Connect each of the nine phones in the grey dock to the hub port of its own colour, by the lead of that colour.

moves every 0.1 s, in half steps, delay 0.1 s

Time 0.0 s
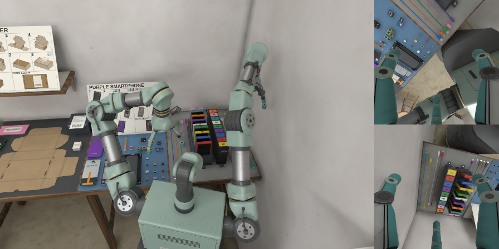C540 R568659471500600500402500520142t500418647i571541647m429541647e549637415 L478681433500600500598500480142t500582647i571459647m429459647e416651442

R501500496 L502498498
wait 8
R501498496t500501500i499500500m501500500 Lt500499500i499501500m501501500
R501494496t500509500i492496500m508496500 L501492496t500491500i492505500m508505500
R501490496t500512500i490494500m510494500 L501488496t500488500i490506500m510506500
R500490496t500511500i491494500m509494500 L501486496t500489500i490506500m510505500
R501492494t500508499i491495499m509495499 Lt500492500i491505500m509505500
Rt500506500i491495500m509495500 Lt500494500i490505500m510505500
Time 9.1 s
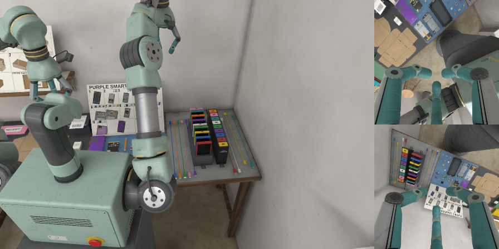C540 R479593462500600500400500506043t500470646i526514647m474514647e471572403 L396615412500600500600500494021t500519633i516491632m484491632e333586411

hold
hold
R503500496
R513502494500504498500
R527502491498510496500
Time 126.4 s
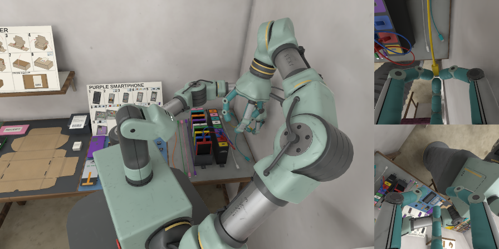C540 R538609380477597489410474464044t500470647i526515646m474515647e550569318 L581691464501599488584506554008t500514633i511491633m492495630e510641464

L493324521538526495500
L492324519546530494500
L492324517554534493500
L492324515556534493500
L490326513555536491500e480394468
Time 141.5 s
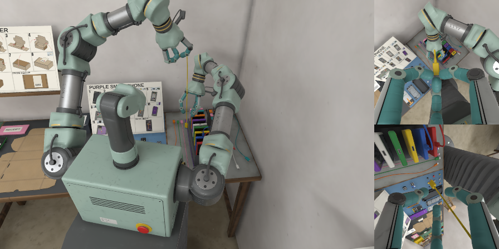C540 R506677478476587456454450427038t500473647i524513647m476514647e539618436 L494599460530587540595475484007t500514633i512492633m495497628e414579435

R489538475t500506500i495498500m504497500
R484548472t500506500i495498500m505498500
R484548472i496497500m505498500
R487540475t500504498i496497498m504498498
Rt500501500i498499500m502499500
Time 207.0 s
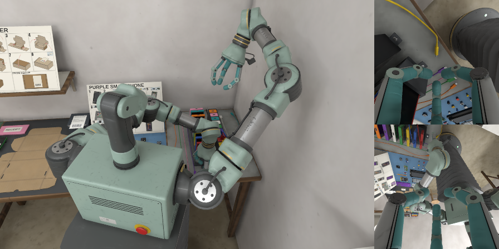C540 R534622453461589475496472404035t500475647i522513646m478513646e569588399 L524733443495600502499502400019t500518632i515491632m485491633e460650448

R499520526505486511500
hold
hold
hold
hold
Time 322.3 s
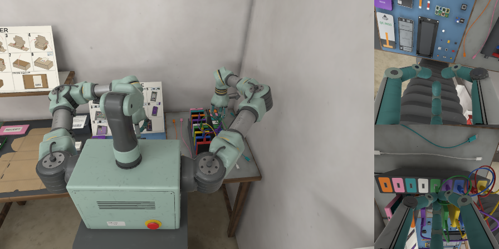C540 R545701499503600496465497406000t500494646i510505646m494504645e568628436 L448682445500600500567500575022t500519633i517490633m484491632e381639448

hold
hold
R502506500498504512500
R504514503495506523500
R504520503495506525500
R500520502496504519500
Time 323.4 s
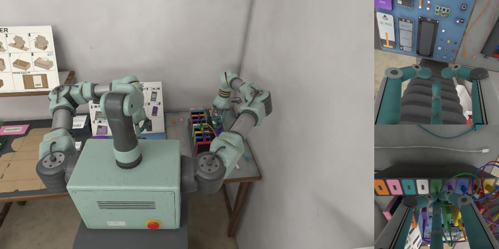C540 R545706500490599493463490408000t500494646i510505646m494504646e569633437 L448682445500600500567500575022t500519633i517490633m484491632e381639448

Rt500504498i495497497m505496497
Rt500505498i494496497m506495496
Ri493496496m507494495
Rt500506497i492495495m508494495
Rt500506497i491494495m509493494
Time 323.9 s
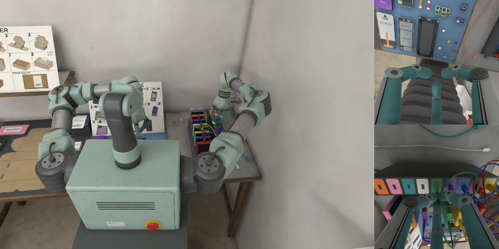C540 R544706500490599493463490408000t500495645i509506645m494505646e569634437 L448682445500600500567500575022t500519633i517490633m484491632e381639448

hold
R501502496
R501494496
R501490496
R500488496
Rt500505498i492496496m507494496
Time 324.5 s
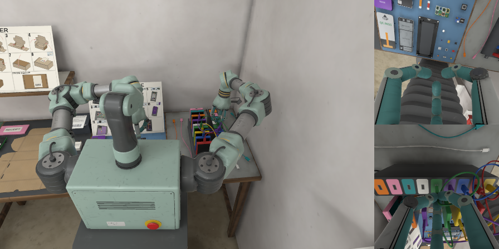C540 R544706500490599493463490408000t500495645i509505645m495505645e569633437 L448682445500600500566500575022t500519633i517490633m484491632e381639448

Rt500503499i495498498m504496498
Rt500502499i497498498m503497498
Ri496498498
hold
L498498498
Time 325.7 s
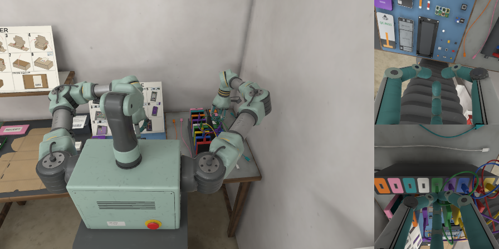C540 R544705500490599493463490408000t500494646i509505646m494505646e569633437 L448682445500600500567500575022t500519633i517490633m484491632e381639448

R498512496
R500510496t500503499
Rt500504498i494497497m505496497
Rt500505498m506495496
Ri492496496m507494495
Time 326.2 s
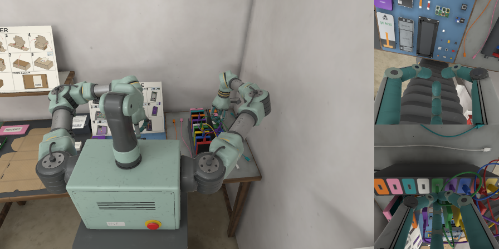C540 R544706500490599493463490408000t500495645i509505646m494505646e569634437 L448682445500600500567500575022t500519633i517490633m484491632e381639448

Rt500506497i491495496m508494495
Rt500507497i490494495m509493494
hold
Rt500507496
R501510494
R503514492
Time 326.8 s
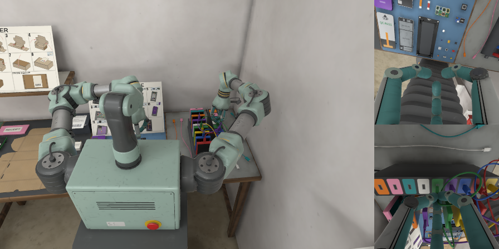C540 R544706500490599493463490408000t500495646i509505646m494505646e569634437 L448682445500600500567500575022t500519633i517490633m484491632e381639448

R505518489
R505524491
R503524492
hold
hold
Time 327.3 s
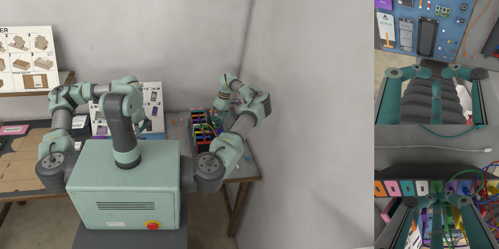C540 R544708500490599493463490408000t500495645i509506646m494505646e569635437 L448682445500600500567500575022t500519633i517490633m484491632e381639448

hold
R501508496 L493490509498492498500t500499499i498501499m501501499
R500504496t500507497 L485482524498482496500t500496498i496503498m504502498
R500500496t500502498i495496496m505496496 L468466550493464493500t500498499i498501499m502501499
R498498496t500494500i501500499m497501499 L453452574491448489500t500497498i496502497m504502498
R498496496t500488501i506503501m491504501 L439440594488434487500t500501501i501499501m499499502
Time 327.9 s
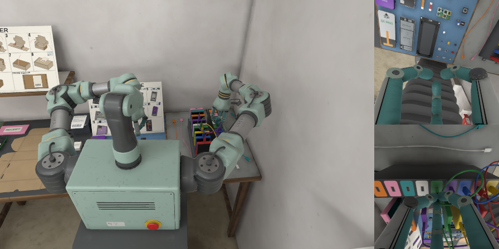C540 R544708500490599493463490408000t500495645i509506646m494505646e569635437 L447680448501600499561500579016t500516632i514492631m486492631e378639447

Rt500488502i507504502m490505502 L433434605488426485500
Rt500491502i507504502 L429432608488422485500m498499502e461478481
R498490496m495502501 L427430608488422485500e470480484
R500478496t500490500i509505500m490505500 L429430608488422485500
R500462496t500483500i515509500m484509500 L431432605488426487500
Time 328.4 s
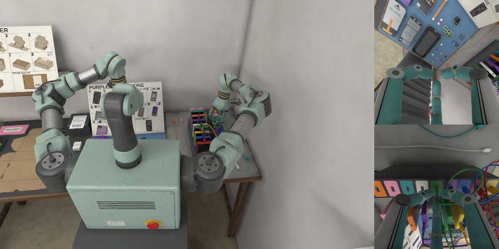C540 R544708500490599493463490408021t500481647i516509647m485509647e569634437 L435669468512599493518504598018t500517633i515491632m485491633e369635442

R500442498t500476500i521512500m479513500 L441442590489436489500
R498426496t500481500i518510500m482511500 L452452570491448491500
R498414496 L469470544495466495500
R498410496 L483482522
R498408496
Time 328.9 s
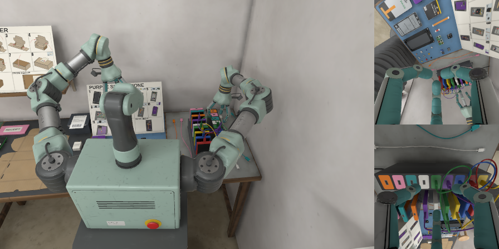C540 R544698500490599493463490408072t500456647i538522647m462522647e569629436 L424658485523597493478512597018t500517633i515491632m485491633e368629441

R496406497
R491406493
R484406488
R478408483
R471408481
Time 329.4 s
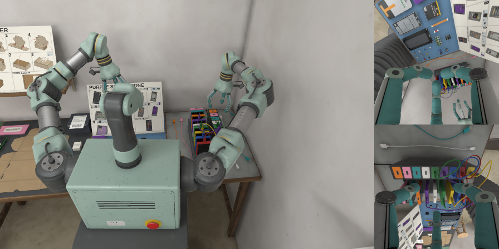C540 R543680499490599493463490408076t500455647i540523647m460523647e568619435 L423657486523597494475512596018t500517633i515491632m485491633e368629441

R467408478
R463408476t500505500i496498500m504498500
R453408464498498500500t500512500i489494500m510494500
R439408449498496500500t500512500m510494500
R421410429496492499500i490494500m511494500
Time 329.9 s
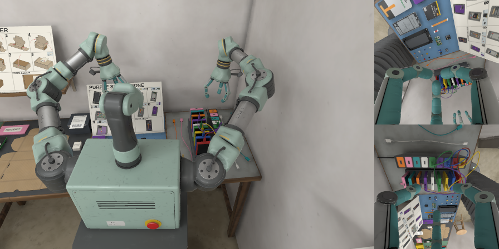C540 R537663496490599493463490408068t500459647i536521647m463521647e565609432 L423657486523597494475512596018t500517633i515491632m485491633e368629441

R406412411494488499500t500506500m505497500e479438476
R394414398492486499500t500502499i498499499m501499499
R392414393492486499500t500506498i494497498m505497498
R390414391490486499500t500501500i499499500m502499500
R388414391490486499500
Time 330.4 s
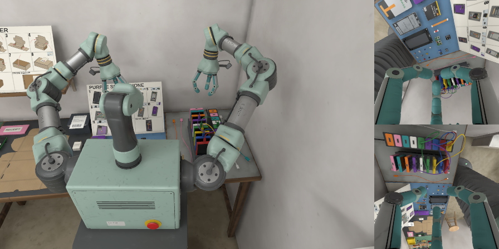C540 R520646480492599489470487406046t500470646i526515646m473516646e563597427 L423657486523597494475512596018t500517633i515491632m485491633e368629441

R388416391490486499500
R388416391492486499500
R390416391492486499500
R390414391492486499500
R390414391490486499500
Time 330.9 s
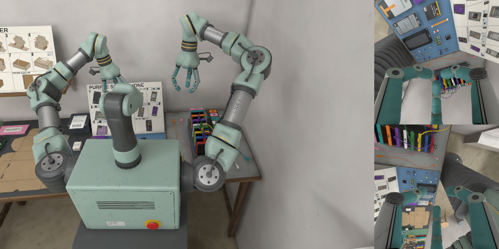C540 R499630460494598483478482404044t500470647i526515647m474515647e554586423 L423657486523597494475512596018t500517633i515491632m485491633e368629441

R390416391490486499500
R392418395492486499500
R399422400492486499500
R417438416494488499500
R440454437494492501500
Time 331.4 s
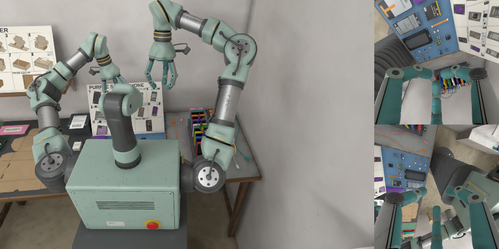C540 R478614439497597477487477404044t500470647i526515647m474515647e539576420 L423657486523597494475512596018t500517633i515491632m485491633e368629441

R465472462
hold
hold
hold
hold
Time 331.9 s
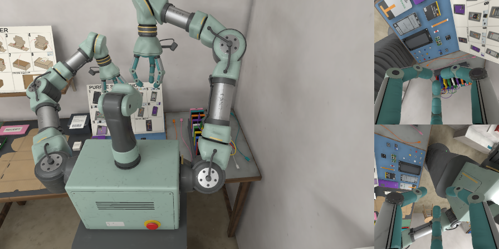C540 R469608432498597474491474404044t500470647i526515647m474515647e532572418 L423657486523597494475512596018t500517633i515491632m485491633e368629441

hold
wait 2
R504500498
R506502497 L506496497
hold
hold
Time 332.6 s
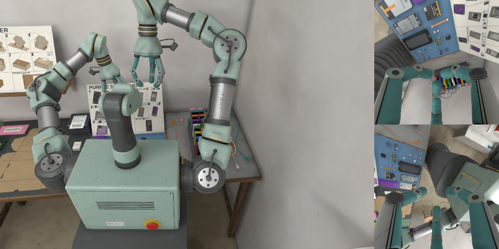C540 R470608432498597474491474404044t500470647i526515647m474515647e532572418 L423657486523597494475512596018t500517633i515491632m485491633e368629441

R503498496
L501498496
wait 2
B500500498
B500500492
B499499482
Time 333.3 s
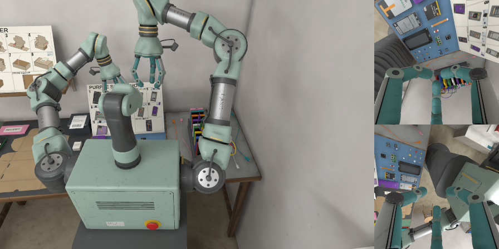C540 R470609432498597474490474404044t500470647i526515647m474515647e532572418 L424657486523597494475512596018t500517633i515491632m485491633e368629441

B498498470
B498497460
L507496495500500500500 B498497450
B497497442
B496497434
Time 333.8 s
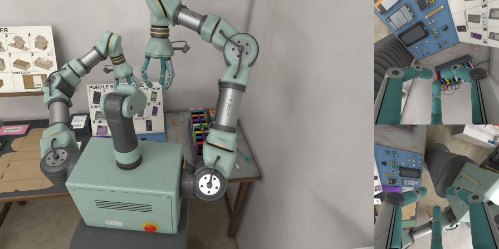C540 R480608429495597475480474406044t500470647i526515647m474515647e541572409 L440657489522597492486512598018t500517633i515491632m485491633e380629451

B496496428
B496496423
B496496419
B496496416
B496495414
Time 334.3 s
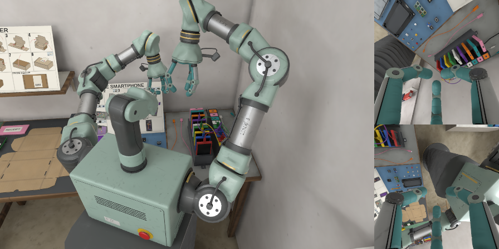C540 R501609421489597477456474414044t500470647i526515647m474515647e554572385 L478657488520597486512512599018t500517633i515491632m485491633e410629467

B496495415
B496495417
B496496420
B496496424
B496496430
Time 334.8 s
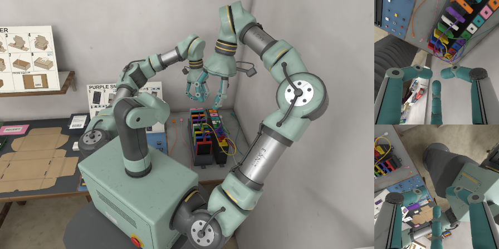C540 R523609404482597481433474431044t500470647i526515647m474515647e563572354 L521657476514597481540512591018t500517633i515491632m485491633e449629475

B497496437
B497497445
B498498454
B498498464
B499498474
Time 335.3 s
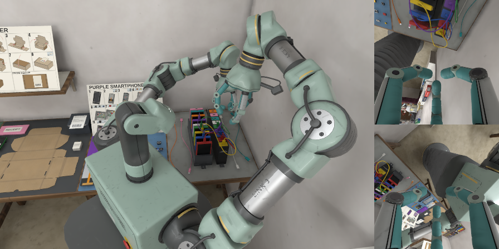C540 R534609388478597486419474447044t500470647i526515647m474515647e562572331 L548657458510597478559512580018t500517633i515491632m485491633e477629474

B499499485
hold
hold
hold
hold
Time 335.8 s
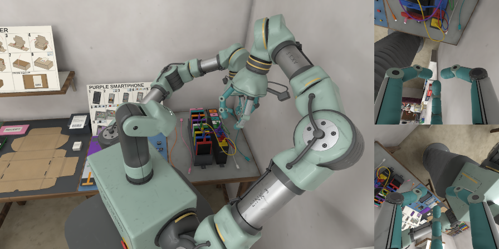C540 R536609384478597487417474451044t500470647i526515647m474515647e562572326 L553657454509597478563512577018t500517633i515491632m485491633e484629472

hold
hold
L513508492
L529522490
L563546484500502500500
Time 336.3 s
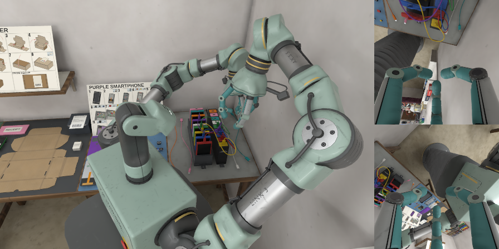C540 R536609384478597487417474451044t500470647i526515647m474515647e562572326 L553657454509597478563512577018t500517633i515491632m485491633e484629472

L590568479
L612588474500504500500
L617602471
L600618475
L574634479
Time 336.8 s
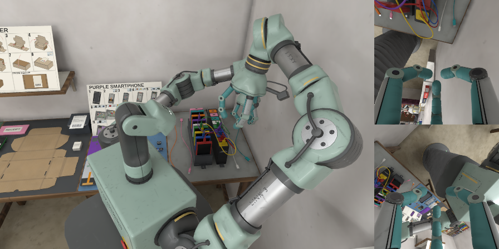C540 R536609384478597487417474451044t500470647i526515647m474515647e562572326 L570670451508597477564513576018t500517633i515491632m485491633e498635465

L543650487
L519662492
L505668495e504616483
L499670494
L497666494
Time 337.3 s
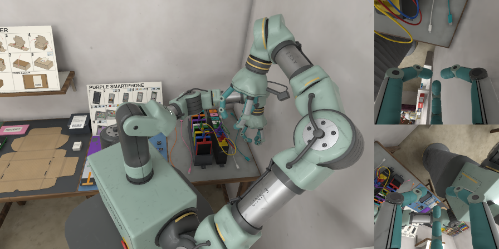C540 R536608384478597487417474451044t500470647i526515647m474515647e562572326 L580699448508597477564513576018t500517633i515491632m485491633e505652459

L493654495
L483628494
L471600496
L462570499
L458550499
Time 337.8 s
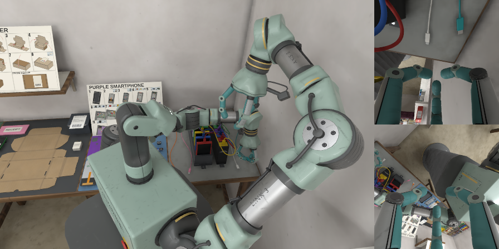C540 R537609384478597487417474451044t500470647i526515647m474515647e562572326 L579728448508597477564512576018t500517633i515491632m485491633e503670456

L464532499
L471520498
L484510498
hold
hold
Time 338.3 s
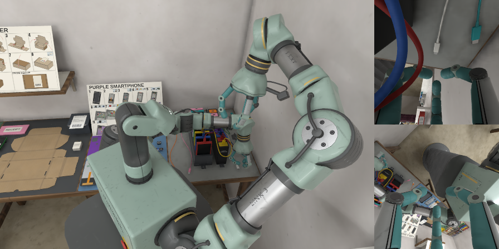C540 R536608384478597487417474451044t500470647i526515647m474515647e562572326 L572735448509597477564512576018t500517633i515491632m485491633e497676459

hold
hold
L495514505
L494532513
L492552519
L493560523
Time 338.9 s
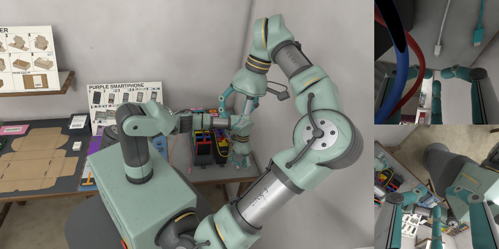C540 R536609384478597487417474451044t500470647i526515647m474515647e562572326 L572738449508597477564512576018t500517633i515491632m485491633e496677459

L494554517
L493544511
L496532502
L496524500
hold
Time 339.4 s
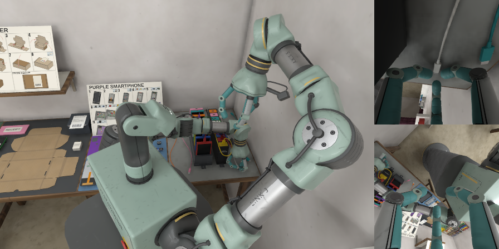C540 R536609384478597487417474451044t500470647i526515647m474515647e562572326 L571748452508597477564512576018t500517633i515491632m485491633e497681456

L498508498
hold
hold
Lt500501501
Li501500501
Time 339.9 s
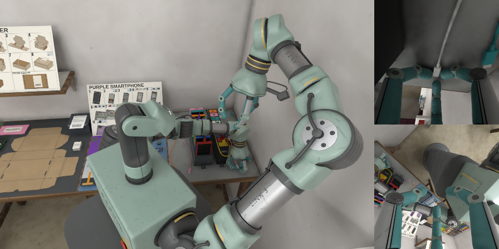C540 R536608384478597487417474451044t500470647i526515647m474515647e562572326 L571749452509597477564512576018t500516632i514491632m485491633e497681456

L498502496
L498500496t500502502
L498498496t500497501i498502501m504502500
Lt500496501i497503501m504503500
L498498496m504503500
Lt500501500i500501500m501501499
Lt500499498i497502497m502501497
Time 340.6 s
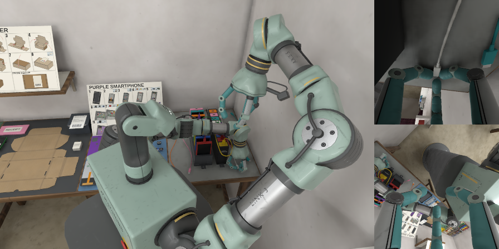C540 R536609384478597487417474451044t500470647i526515647m474515647e562572326 L571749452508597477564512576012t500514633i513492633m489494633e497681456

Lt500498498i496503497m503502497
Lt500496498m504502498
hold
Lt500497499
Li497504498
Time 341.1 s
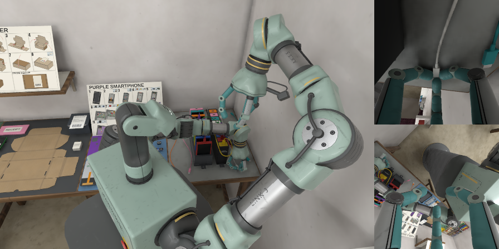C540 R536609384478597487417474451044t500470647i526515647m474515647e562572326 L571749452508597477564512576009t500514632i512491632m493496630e497681456

hold
hold
L498494498t500495497i495506495m502501498
L498488498t500494496i493507494m504502497
L503476494
L512462486t500494497i494508495m502501499
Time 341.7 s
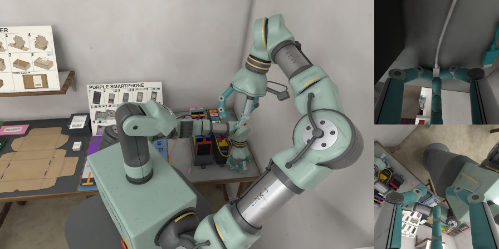C540 R536609384478597487417474451044t500470647i526515647m474515647e562572326 L571749452508597477564512576007t500514632i511491632m494497629e497681456

L525446477
L535430471502502500500m502501499
L535404477504508500500e543448489
L527382491506512501500
L515358510508518501500t500496497i497507496m498499501
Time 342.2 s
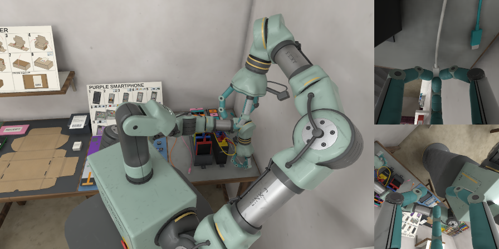C540 R536609384478597487417474451044t500470647i526515647m474515647e562572326 L576739449508597478565512575006t500514633i511491632m496498628e501676455

L503342524508522503500t500497498i498506497m497498502
L496332533510526503500
L493328537510528503500t500496498i498507497
L493326537512528502500t500495497i495505496m500500501
L493326537512528502500t500496498i496504497m500500501
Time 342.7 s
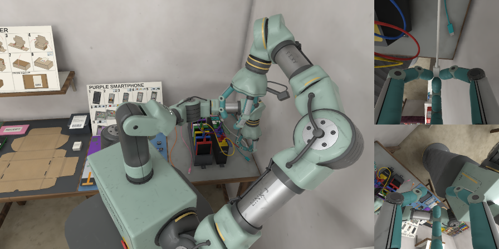C540 R536609384478597487417474451044t500470647i526515647m474515647e562572326 L578711453504598483575508565008t500514633i512491632m494496629e505656459

L492326535516528502500
L492326535522528501500
L492326535532530498500e510378470
L492326535542532495500
L491328537550534494500
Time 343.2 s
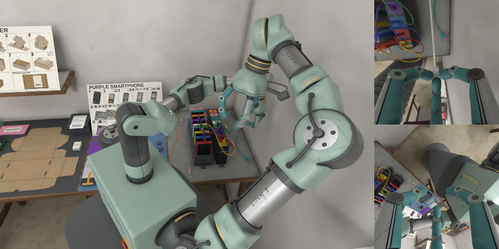C540 R536609384478597487417474451044t500470647i526515647m474515647e562572326 L577678461501600495586502551007t500513633i511491632m494496630e506631457

L490330535554534493500
L490330535555534491500
L488330534555534491500i496505497
L485330522551536488500t500495497i495506496m501501499
L479328509547538486500m502501498
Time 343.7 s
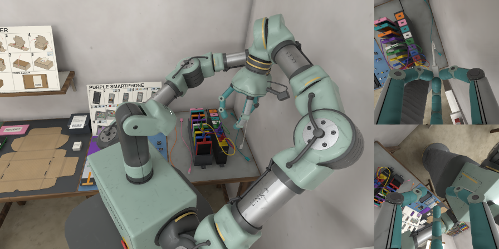C540 R536609384478597487417474451044t500470647i526515647m474515647e562572326 L576645469509596527595484527007t500514633i511491632m494496630e503608452

L473328491540540483500
L467330480536542481500e439426494
L464330472534542480500i498506497m499500501e437434496
L464330468532544480500t500496497i499506498m498499501
L466330468532544480500
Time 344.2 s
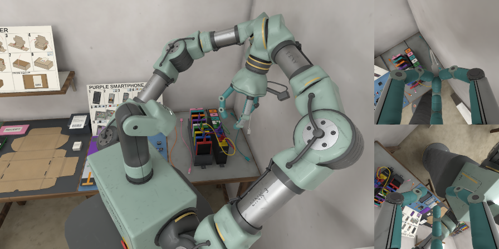C540 R536609384478597487417474451044t500470647i526515647m474515647e562572326 L572612469529583547595470495005t500514633i509490632m495497628e491591450

L466332468532544480500m499499501
L468348472528538480500t500495497i498507497m501500500
L473370475524532483500t500494496m502501499
L480410482517522488500
L489446489511514493500m501501500
